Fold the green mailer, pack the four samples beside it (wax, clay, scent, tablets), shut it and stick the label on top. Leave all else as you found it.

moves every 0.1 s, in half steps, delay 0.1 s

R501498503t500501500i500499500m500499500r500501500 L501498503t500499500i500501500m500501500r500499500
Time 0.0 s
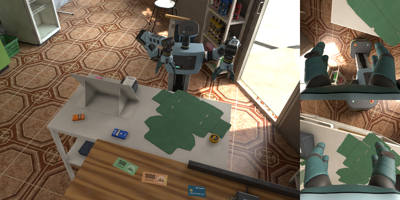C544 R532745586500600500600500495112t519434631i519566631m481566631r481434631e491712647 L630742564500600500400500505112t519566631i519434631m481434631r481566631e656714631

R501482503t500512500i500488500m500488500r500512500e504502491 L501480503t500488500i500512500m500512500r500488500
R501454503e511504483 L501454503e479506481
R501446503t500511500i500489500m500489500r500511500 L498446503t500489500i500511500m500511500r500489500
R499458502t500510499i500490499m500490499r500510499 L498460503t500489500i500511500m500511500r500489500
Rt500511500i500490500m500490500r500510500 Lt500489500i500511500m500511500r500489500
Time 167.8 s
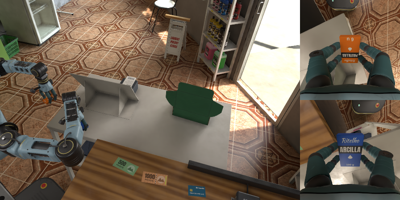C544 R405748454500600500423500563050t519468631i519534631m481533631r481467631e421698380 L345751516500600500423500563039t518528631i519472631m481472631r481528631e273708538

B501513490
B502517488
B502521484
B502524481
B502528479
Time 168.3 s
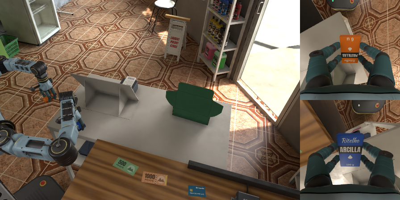C544 R400748455500600500425500567050t519468631i519534631m481533631r481467631e414698380 L343751519500600500426500567039t518528631i519472631m481472631r481528631e272708544

B503532477
B504535474
B504539470
B505542468
B505545465
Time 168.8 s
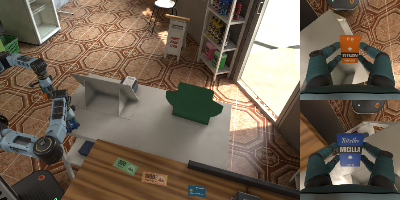C544 R391748458500600500432500573050t519468631i519534631m481533631r481467631e399698382 L340751528500600500432500573039t518528631i519472631m481472631r481528631e272708558

B505548464
B505552461
B506555459
B507557456
B507560455
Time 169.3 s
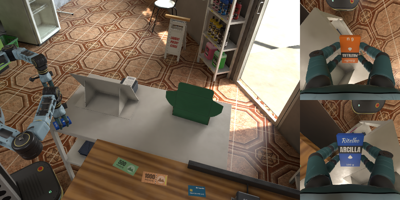C544 R377748464500600500443500582050t519468631i519534631m481533631r481467631e376698388 L337751540500600500443500582039t518528631i519472631m481472631r481528631e273708579

B508562453
B508565451
B509567449
B508569447
B509571446
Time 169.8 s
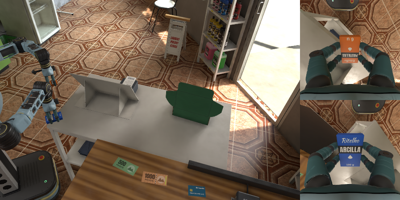C544 R362748475500600500458500591050t519468631i519534631m481533631r481467631e348698399 L336751556500600500458500591039t518528631i519472631m481472631r481528631e279708605

B509573445
B510574444
B510576443
B510577441
B510578440
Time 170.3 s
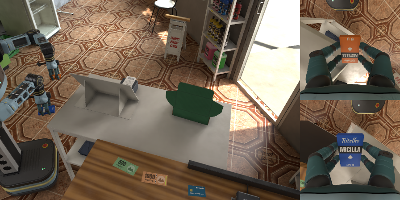C544 R347748490500600500476500597050t519468631i519534631m481533631r481467631e319698419 L337751575500600500477500597039t518528631i519472631m481472631r481528631e292708634

B510579440
B510580440
B511580439
B511580439
B511580439
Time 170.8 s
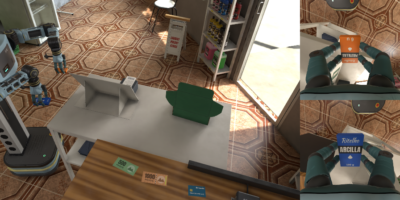C544 R335748509500600500498500600050t519468631i519534631m481533631r481467631e292698445 L343751595500600500498500600039t518528631i519472631m481472631r481528631e312708662

B511580439
B511580439
B510580439
B510580440
B510579441
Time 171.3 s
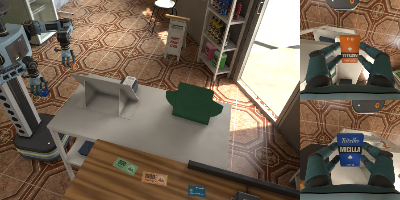C544 R327748531500600500520500598050t519468631i519534631m481533631r481467631e271698478 L354751612500600500520500598039t518528631i519472631m481472631r481528631e337708684

B510577441
B510576442
B510575443
B510574444
B509572445
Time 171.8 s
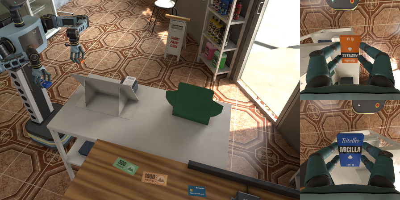C544 R324748553500600500539500592050t519468631i519534631m481533631r481467631e258698513 L367751627500600500540500592039t518528631i519472631m481472631r481528631e366708701

B509570447
B508568449
B508565450
B507563452
B507561454
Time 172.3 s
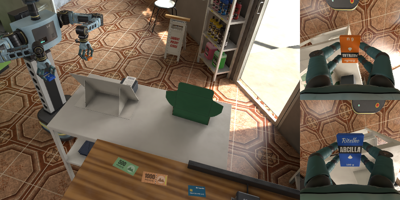C544 R325748572500600500556500583050t519468631i519534631m481533631r481467631e253698546 L381751637500600500556500583039t518528631i519472631m481472631r481528631e394708710

Li499513497m499514496r499487497 B507559456
R499498502 B507556457
B506553460
B505550462
B505546465
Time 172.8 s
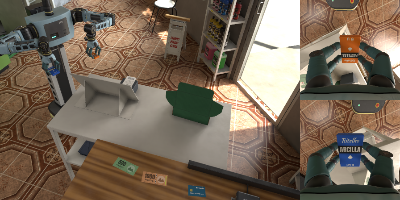C544 R329748588500600500568500574050t519468631i519534631m481533631r481467631e253698573 L394751644500600500568500573039t518528631i519472631m481472631r481528631e419708714

B505543467
B504540470
B504537472
B503533475
B503530477
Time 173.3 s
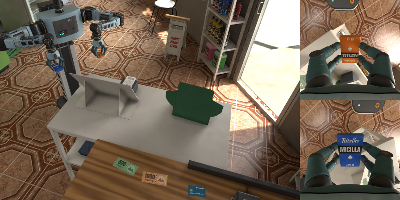C544 R333748599500600500575500566050t519468631i519534631m481533631r481467631e256698594 L404751647500600500576500566039t518528631i519472631m481472631r481528631e437708714

B502526480
B502522483
B502518486
B502515489
B501511492
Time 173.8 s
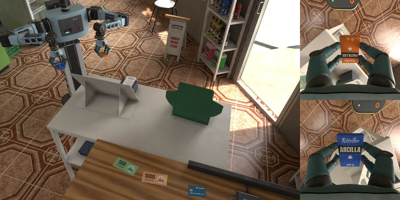C544 R336748605500600500579500561050t519468631i519534631m481533631r481467631e259698605 L410751648500600500580500561039t518528631i519472631m481472631r481528631e448708713

Li499513497m499513497r499487497 B500507495
hold
hold
hold
hold
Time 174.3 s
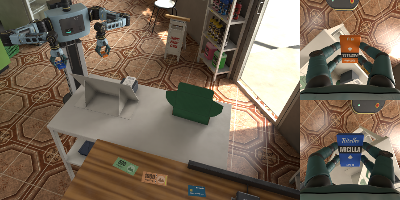C544 R336748606500600500580500560050t519468631i519534631m481533631r481467631e260698608 L411751649500600500580500560039t518528631i519472631m481472631r481528631e450708713

hold
hold
hold
B501503499
B503507497
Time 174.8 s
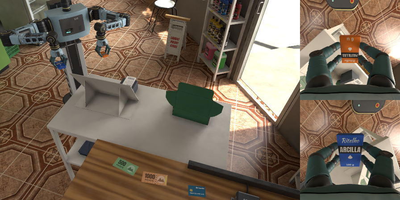C544 R336748606500600500580500560050t519468631i519534631m481533631r481467631e260698608 L411751649500600500580500560039t518528631i519472631m481472631r481528631e450708713

B505511494
B506515493
B507518491
Li499513497m499513497r499487497 B509522490
Li499513497m499513497r499487497 B511526488
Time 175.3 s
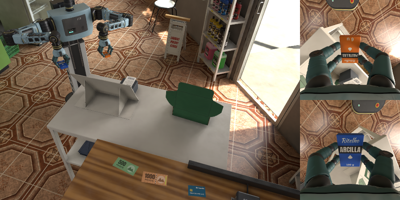C544 R341748608500600500582500558050t519468631i519534631m481533631r481467631e264698611 L416751649500600500582500558039t518528631i519472631m481472631r481528631e456708712

Li499513497m499513497r499487497 B512530486
Li499513497m499513497r499487497 B513533484
Li499513497m499513497r499487497 B515536482
Li499513497m499513497r499487497 B516539481
Li499513497m499513497r499487497 B518543480
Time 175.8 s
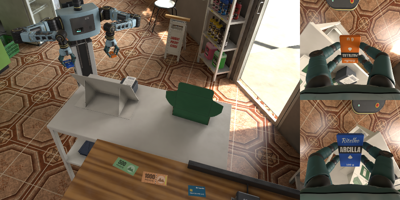C544 R352748611500600500585500553050t519468631i519534631m481533631r481467631e275698618 L429751648500600500585500553039t518528631i519472631m481472631r481528631e472708710

Li499513497m499513497r499487497 B519546478
Li499513497m499513497r499487497 B521549476
Li499513497m499513497r499487497 B522552475
Li499513497m499513497r499487497 B523555474
Li499513497m499513497r499487497 B524557473
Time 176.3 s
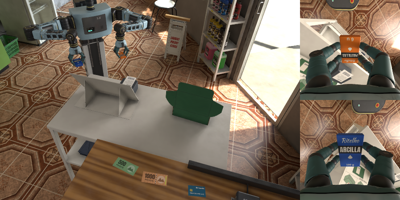C544 R369748615500600500589500546050t519468631i519534631m481533631r481467631e292698629 L450751646500600500589500546039t518528631i519472631m481472631r481528631e496708704

Li499513497m499513497r499487497 B525559472
Li499513497m499513497r499487497 B526561471
Li499513497m499513497r499487497 B527564469
Li499513497m499513497r499487497 B528566468
Li499513497m499513497r499487497 B529568467
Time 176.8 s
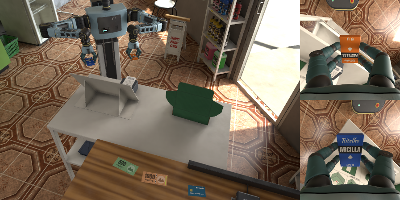C544 R391748619500600500593500537050t519468631i519534631m481533631r481467631e316698640 L474751640500600500593500536039t518528631i519472631m481472631r481528631e526708693

Li499513497m499513497r499487497 B530569467
Li499513497m499513497r499487497 B531570466
Li499513497m499513497r499487497 B531571466
Li499513497m499513497r499487497 B531572465
Li499513497m499513497r499487497 B531573465
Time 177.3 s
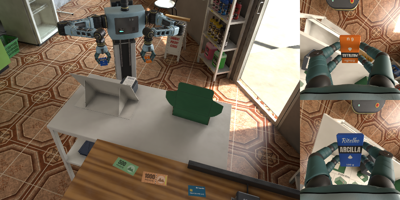C544 R417748619500600500597500525050t519468631i519534631m481533631r481467631e345698649 L502751631500600500597500525039t518528631i519472631m481472631r481528631e560708678

Li499513497m499513497r499487497 B532574464
Li499513497m499513497r499487497 B532574464
Li499513497m499513497r499487497 B532574464
Li499513497m499513497r499487497 B532574465
Li498513497m498513497r498487497 B532574465
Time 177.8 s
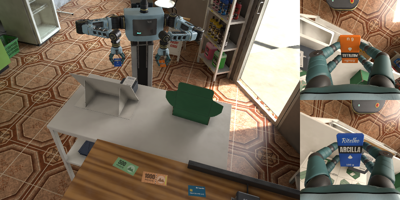C544 R445748617500600500599500513050t519468631i519534631m481533631r481467631e376698656 L531751618500600500599500512039t518528631i519472631m481472631r481528631e593708657

Li498513497m498513497r498487497 B532574464
Li498513497m498513497r498487497 B532573464
Li498513497m498513497r498487497 B532573465
Li498513497m498513497r498487497 B531572466
Li498513497m498513497r498487497 B530570466
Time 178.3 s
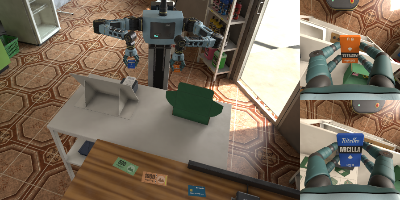C544 R471748611500600500600500500050t519468631i519534631m481533631r481467631e408698658 L557751601500600500600500500039t518528631i519472631m481472631r481528631e624708631

Li498513497m498513497r498487497 B529568467
Li498513497m498513497r498487497 B529567468
Li498513497m498513497r498487497 B528566469
Li498513497m498513497r498487497 B527564469
Li498513497m498513497r498487497 B526561470
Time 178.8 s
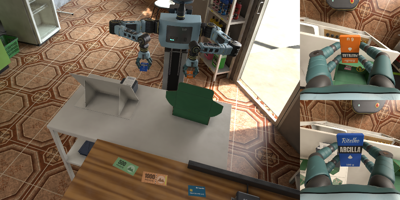C544 R495748603500600500599500488050t519468631i519534631m481533631r481467631e438698657 L578751583500600500599500488039t518528631i519472631m481472631r481528631e649708605

Li498513497m498513497r498487497 B525559471
Li498513497m498513497r498487497 B524557473
Li498513497m498513497r498487497 B523555474
Li498513497m498513497r498487497 B522552475
Li498513497m498513497r498487497 B521549477
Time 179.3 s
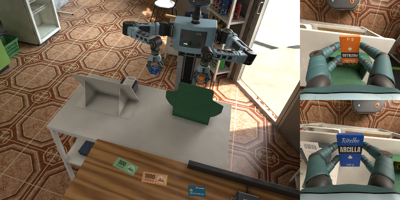C544 R514748594500600500598500479050t519468631i519534631m481533631r481467631e463698653 L595751565500600500598500478039t518528631i519472631m481472631r481528631e668708580

Li498513497m498513497r498487497 B519545478
Li498513497m498513497r498487497 B518542480
Li498513497m498513497r498487497 B516539481
Li498513497m498513497r498487497 B515537483
Li498513497m498513497r498487497 B513533484
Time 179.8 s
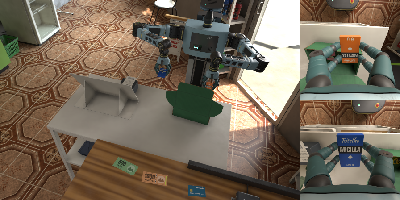C544 R528748585500600500596500471050t519468631i519534631m481533631r481467631e482698648 L606751551500600500596500471039t518528631i519472631m481472631r481528631e681708560

Li498513497m498513497r498487497 B512529486
Li498513497m498513497r498487497 B511525488
Li498513497m498513497r498487497 B509522489
Li498513497m498513497r498487497 B507518491
Li498513497m498513497r498487497 B505514493
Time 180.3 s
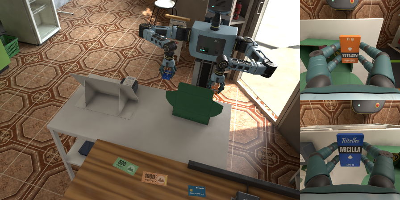C544 R536748580500600500594500467050t519468631i519534631m481533631r481467631e494698645 L613751542500600500594500467039t518528631i519472631m481472631r481528631e688708546

Li498513497m498513497r498487497 B504510495
Li498513497m498513497r498487497 B503507497
Li498513497m498513497r498487497
Li498513497m498513497r498487497
Li498513497m498513497r498487497
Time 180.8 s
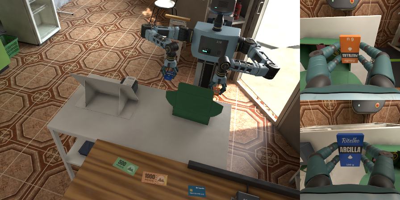C544 R538748578500600500594500466050t519468631i519534631m481533631r481467631e498698643 L615751539500600500594500466039t518528631i519472631m481472631r481528631e690708542

Li498513497m498513497r498487497
Li498513497m498513497r498487497
Li498513497m498513497r498487497
Li498513497m498513497r498487497
Li498513497m498513497r498487497
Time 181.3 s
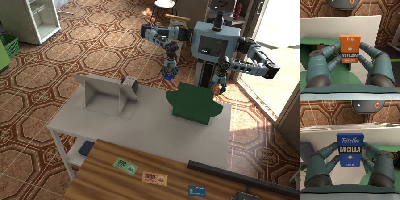C544 R538748578500600500594500466050t519468631i519534631m481533631r481467631e498698643 L615751540500600500594500466039t518528631i519472631m481472631r481528631e690708542

Li498513497m498513497r498487497
Li498513497m498513497r498487497
Li498513497m498513497r498487497
Li498513497m498513497r498487497
Li498513497m498513497r498487497
L495502497i498513497m498513497r498487497
L456516475500502500500i498513497m498513497r498487497
L414532449i498513497m498513497r498487497
L378546430500504500500i498513497m498513497r498487497
L370558425i498513497m498513497r498487497
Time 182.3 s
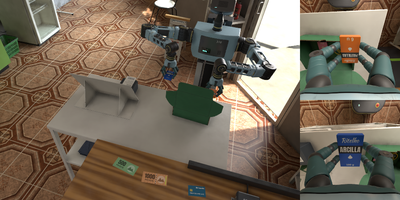C544 R538748579500600500594500466050t519468631i519534631m481533631r481467631e498698643 L607754535500600501594500465039t518528631i519472631m481472631r481528631e684709541

L399584442i498513497m498513497r498487497
L439608466496502502500i498513497m498513497r498487497
L474610485i498513497m498513497r498487497
L493596496i498513497m498513497r498487497e490538508
L500574500i498513497m498513497r498487497e498526506
